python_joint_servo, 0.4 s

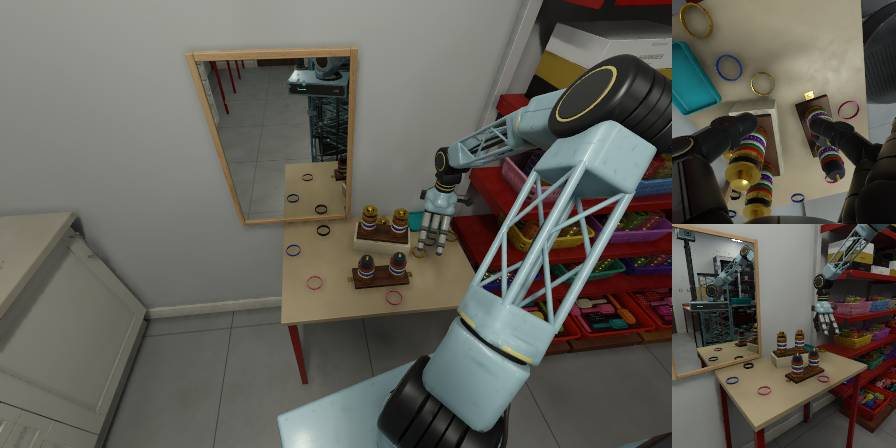R joints 63 44 35 102 -33 47 -154, 590 -397 201, -2 2 -100, -80 60 3, 59, tips 0 -42 166, 30 125 157, 0 40 168, -30 119 162. Torso joints 541. Base. Camera 16 175 955, 66 -24 -71, -34 -94 0
arm.servo_j([1.094, 0.766, 0.618, 1.781, -0.576, 0.815, -2.691])
arm.gripper.move(0.059)
arm.move_thumb(0.000, -0.042, 0.166)
arm.move_index(0.030, 0.125, 0.157)
arm.move_middle(0.000, 0.040, 0.168)
arm.move_ring(-0.030, 0.119, 0.162)
torso.move(0.541)
base.move(0.000, 0.000, 0.000)

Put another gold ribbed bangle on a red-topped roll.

arm.servo_j([1.013, 0.936, 0.543, 1.668, -0.660, 0.749, -2.681])
arm.move_thumb(0.000, -0.043, 0.166)
arm.move_ring(-0.030, 0.121, 0.160)
